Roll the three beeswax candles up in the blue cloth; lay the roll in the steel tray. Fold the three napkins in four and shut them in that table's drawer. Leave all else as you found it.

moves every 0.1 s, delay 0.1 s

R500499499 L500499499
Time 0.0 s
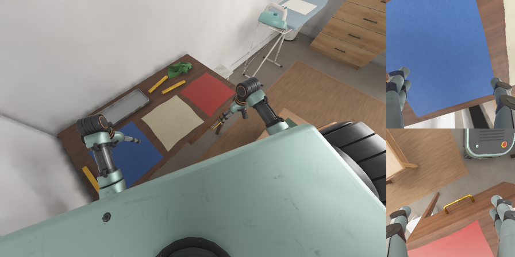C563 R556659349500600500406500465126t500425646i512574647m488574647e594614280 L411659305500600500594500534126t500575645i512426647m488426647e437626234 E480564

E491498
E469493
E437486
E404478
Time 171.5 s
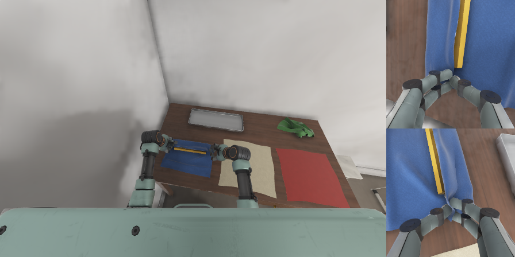C554 R528679334462582541532470590000t500494644i512506645m488505645e549628230 L465679345520593532489534407000t500507644i512494645m488495646e453628246 E500555

R500499498
hold
L500500499
hold
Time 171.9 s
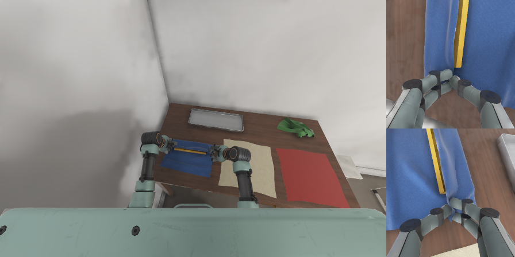C554 R528679333461582541532470590000t500494644i512506645m488505645e549628229 L464680344520593532489534407000t500507644i512494645m488495646e453628246 E500555

Rm500497499
Rt500499500i500501500m500501500 Lt500499499i500499500m500500499
Rt500493501i500507501m500507501 Lt500507500i500492501m500493500
R500500499t500488501i500511501m500512501 Lt500512501i500488501m500488500
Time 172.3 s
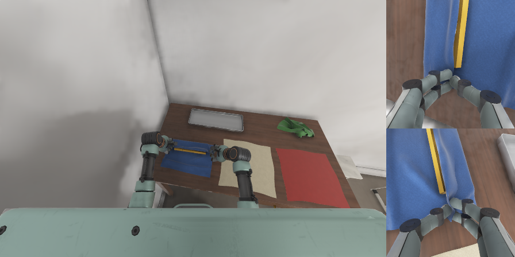C554 R528679333461582541532470590000t500492644i512508645m488507646e549628229 L464680344520593532489534407000t500508644i512493645m488494646e453628246 E500555

Rt500489501i500510501m500511501 Lm500488501
R500499499t500493501
hold
hold
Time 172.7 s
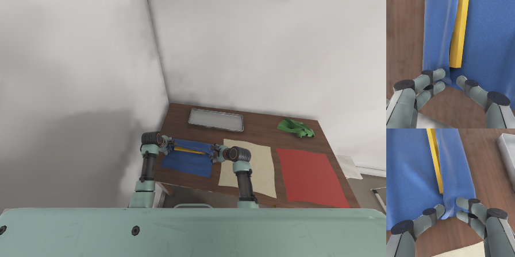C554 R528679333461582541532470590020t500481645i512518646m488518647e549628229 L464680344520593532489534407019t500519645i512482646m488482647e453628246 E500555

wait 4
Rt500495500i500505500m500504500 Lt500505500i500495500m500495500
R500499498t500487500i500513500m500512500 Lt500513500i500487500m500487500
Rm500512500 L499499498
Ri500508500
L500499499
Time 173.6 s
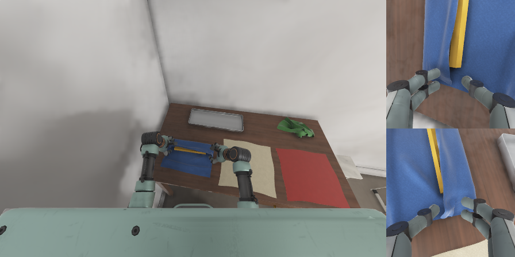C554 R528679333461582541532470590042t500470645i512529646m488528647e549628229 L464680344520593532489534407041t500530645i512472646m488471647e453628246 E500555

hold
R500499499
R500498498 L500498498
R500498497 L499497497
R500498496 L499497496
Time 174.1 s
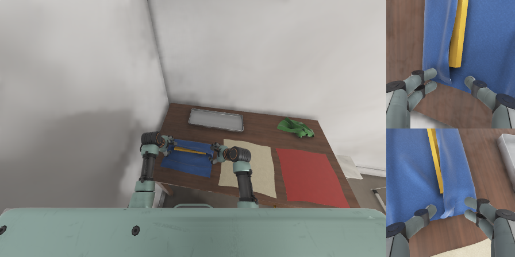C554 R528679333461582541532470590045t500468645i512530646m488531647e549628229 L464679343520593532489534407045t500532645i512470646m488469647e453628245 E500555

R500497495 L499498495
R500496495 L499497495
R500496495t500496500i500505500m500504500 L499496495t500504500i500495500m500496500
R501496495498499500500t500488500i500513500m500512500 L499496495498501500500t500512500i500488500m500488500
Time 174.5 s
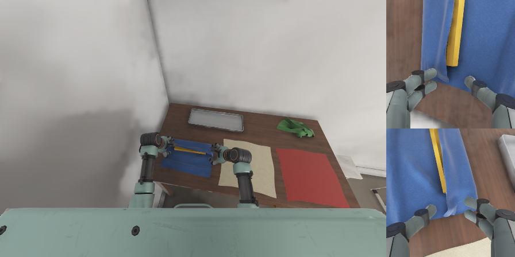C554 R528678331461582541532470590045t500468645i512530646m488531647e548628227 L464678342520593532489534407045t500532645i512469646m488469647e453628244 E500555

R502494494497498499500m500512500 L498495494496501500500i500488500
R504492493496498498500 L498492494496501500500
R505491491496498498500 L498490493496501500500m500496500
R507490491496498499500 L498489492496501500500
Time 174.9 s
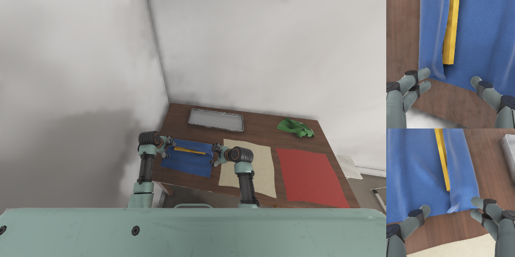C554 R529676328462585536530474592068t500457645i512542647m488542647e549628227 L463676339520594527488529405068t500543645i512458646m488458647e453628245 E500555

R507489490496498499500 L498489492496501500500
R507489491496498499500 L498489492496500500500
R507490491496498499500 L498490493496500500500
R505491492497498499500 L498491494497501500500
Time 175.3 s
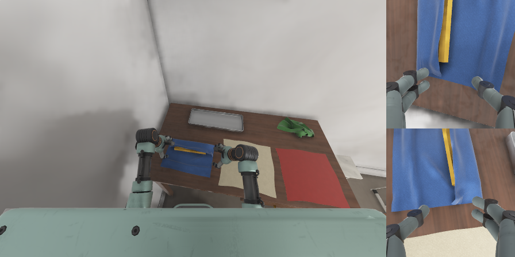C554 R532671324462587530526479594069t500456645i512543646m488543647e552629228 L462671336520596521487523404069t500544645i512457646m488457647e452628246 E500555

R504493493498499499500 L498492495498501500500
L499496496
R501498498 L500498498499500500500
hold
